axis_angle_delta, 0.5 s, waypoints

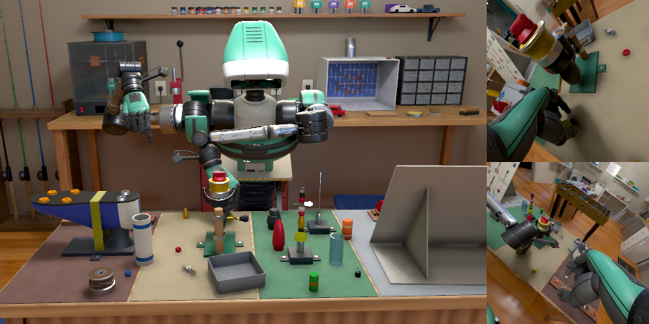R 396 -312 243, -4 16 -99, 97 26 0, 17, tips 15 24 124, 15 70 126, 7 43 74, -10 40 66, -21 39 59. L 477 -93 33, -9 1 -100, -73 -68 6, 15, tips 15 -26 125, 15 -68 126, 7 -44 74, -10 -40 66, -22 -39 60. Base. Camera 1652 20 545, -96 -4 -29, -4 100 -1

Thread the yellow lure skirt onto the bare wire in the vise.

right thumb: 0.0 -0.1 0.0; index: 0.0 0.1 0.1; middle: 0.0 0.0 0.0; ring: 0.0 0.0 0.0; little: 0.1 0.0 0.0
left position: 0.0 0.0 0.0; rotation: 0.79 0.47 0.39 0.6; gripper: 2.6; thumb: 0.0 0.8 0.0; index: 0.0 -0.8 0.0; middle: 0.0 0.0 0.0; ring: 0.0 0.0 0.0; little: 0.0 0.0 0.0
base: 0.0 0.0 0.0
